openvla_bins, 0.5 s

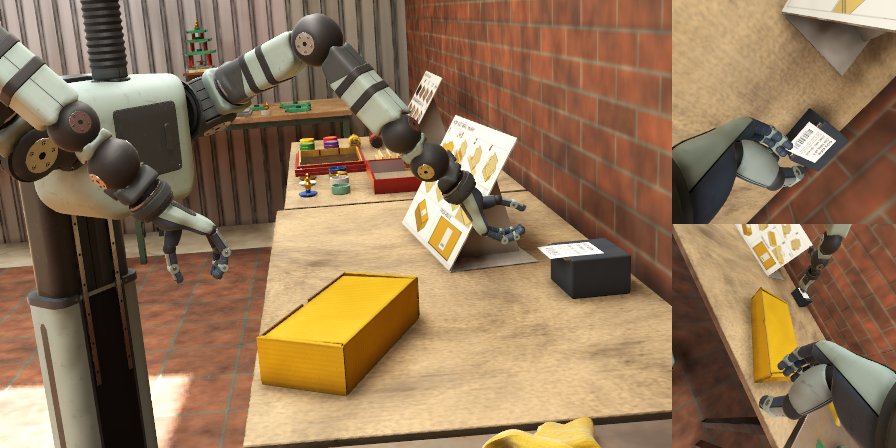R -204 71 1212, 7 96 26, 93 -15 34, 40, tips 13 13 104, 17 66 105, 4 66 105, -11 66 102. L 332 -11 1512, 100 4 9, 6 -97 -24, 25, tips 13 -20 105, 18 -58 105, 4 -58 105, -10 -58 102. Base. Camera 537, -7 -97 -25

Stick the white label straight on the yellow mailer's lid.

128 128 128 128 128 128 127 128 128 128 128 128 128 128 128 128 128 128 128 138 177 135 128 129 129 77 128 128 128 128 128 128 128 128 128 128 128 128 128 128 128
